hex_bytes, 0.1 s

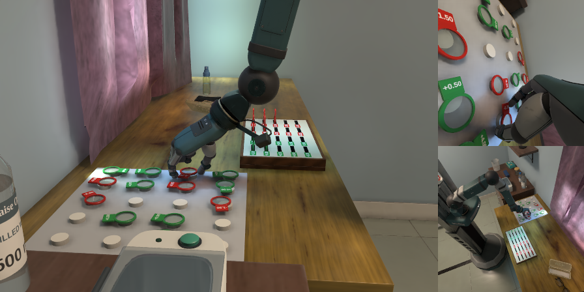R -62 330 788, -17 88 44, -94 0 -35, 25, tips 15 19 124, 15 75 125, 6 43 74. Base. Camera 354, 0 33 94, 100 0 0

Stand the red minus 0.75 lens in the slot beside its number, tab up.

8117EE7F77A5707765BF17FF8218008017E6800800800800800800800
